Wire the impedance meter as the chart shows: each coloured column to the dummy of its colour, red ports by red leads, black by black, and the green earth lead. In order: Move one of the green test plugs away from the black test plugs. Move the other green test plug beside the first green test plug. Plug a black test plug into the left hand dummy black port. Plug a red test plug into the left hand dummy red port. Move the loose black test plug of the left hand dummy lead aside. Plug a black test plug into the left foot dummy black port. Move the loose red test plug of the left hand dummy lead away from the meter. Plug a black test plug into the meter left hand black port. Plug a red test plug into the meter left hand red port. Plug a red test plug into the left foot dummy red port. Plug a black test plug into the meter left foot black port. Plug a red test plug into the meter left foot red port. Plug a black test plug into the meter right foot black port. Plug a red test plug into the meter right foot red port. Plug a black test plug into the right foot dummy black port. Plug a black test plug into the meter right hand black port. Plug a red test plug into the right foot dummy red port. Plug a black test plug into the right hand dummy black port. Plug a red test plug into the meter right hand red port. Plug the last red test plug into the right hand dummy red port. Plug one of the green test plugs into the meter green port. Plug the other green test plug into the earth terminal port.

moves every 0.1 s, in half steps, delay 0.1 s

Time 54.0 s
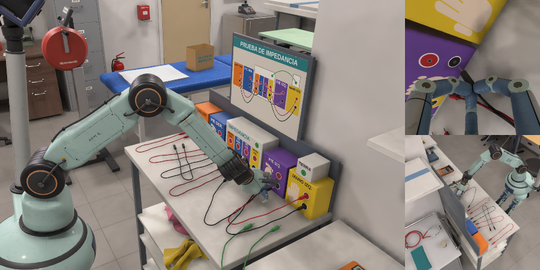C527 R556690514553571546439570463003t500490630i510504632m493502633e461584478

R506498502504498500500
R512496503506496502500
R514498503504494504500
R512498505504496504500
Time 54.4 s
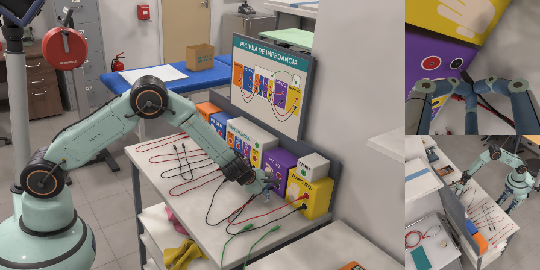C527 R558690514551570550439570463003t500490630i510504632m493502633e462586478

R510502508
R507506510
R508504506
R506498502
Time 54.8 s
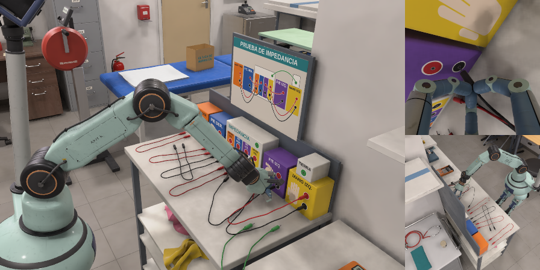C527 R560690516550570551439570463003t500490630i510504632m493502633e464588478

R504498500
hold
hold
hold
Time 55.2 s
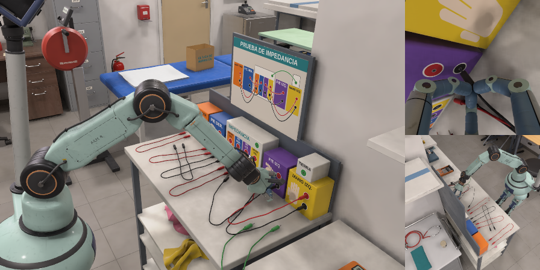C527 R560690516550570551439570463003t500490630i510504632m493502633e464588478

R494500498
R486500493
R481500489
R483500489
